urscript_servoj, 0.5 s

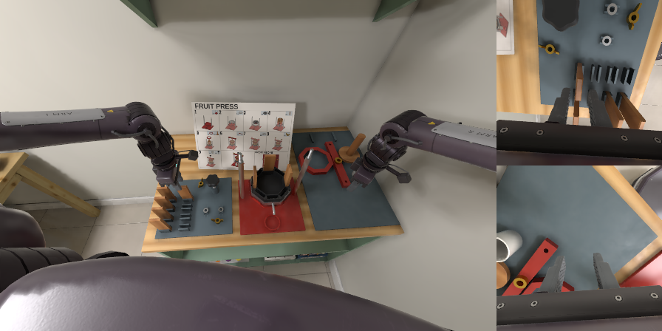R joints 97 42 -125 80 -61 10 69, 538 -299 130, 0 0 -100, -87 49 0, 40. L joints 103 67 -125 111 -66 -3 57, 407 324 148, 0 0 -100, -97 -26 0, 26. Torso joints 829. Base. Head 11 54. Camera 127 14 730, 57 11 -82, 19 -98 0
servoj([1.6937, 0.7348, -2.1789, 1.4021, -1.0573, 0.1713, 1.1995]) # right
rq_move(163) # right
servoj([1.7944, 1.1616, -2.1814, 1.9388, -1.1589, -0.0595, 1.0016]) # left
rq_move(195) # left
set_torso([0.829])
set_base([0.000, 0.000, 0.0000])
set_head([0.1962, 0.9496])

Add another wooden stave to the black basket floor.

servoj([1.6956, 0.7363, -2.1787, 1.4043, -1.0586, 0.1712, 1.1997]) # right
servoj([1.6500, 1.1451, -2.1233, 1.8822, -1.0992, -0.1109, 0.9654]) # left
set_base([0.000, 0.000, -0.0001])
